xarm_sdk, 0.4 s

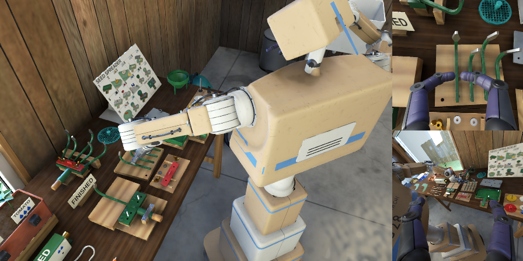R 339 -124 1351, 7 91 -40, 86 -26 -44, 126, tips 0 -74 146, 0 74 147. L 415 504 900, 40 38 -84, 76 -65 7, 8, tips 0 13 131, 0 -12 131. Base. Camera -516 578 1955, 66 -27 -71, -39 -92 -1
right.set_servo_cartesian([338.9, -124.0, 1351.1, -132.8, -53.6, 32.2])
right.set_gripper_position(850)
right.move_thumb(0.0, -74.4, 146.1)
right.move_index(0.0, 73.6, 146.7)
left.set_servo_cartesian([415.0, 504.0, 899.7, 175.5, -33.0, 52.1])
left.set_gripper_position(55)
left.move_thumb(0.0, 13.0, 130.5)
left.move_index(0.0, -11.8, 131.0)
base.move(0.0, 0.0, 0.0)

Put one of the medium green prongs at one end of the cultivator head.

right.set_servo_cartesian([339.2, -123.9, 1351.0, -132.8, -53.5, 32.2])
left.set_servo_cartesian([427.9, 519.0, 861.0, 175.5, -32.9, 51.6])
left.set_gripper_position(54)
left.move_index(0.0, -11.9, 130.9)
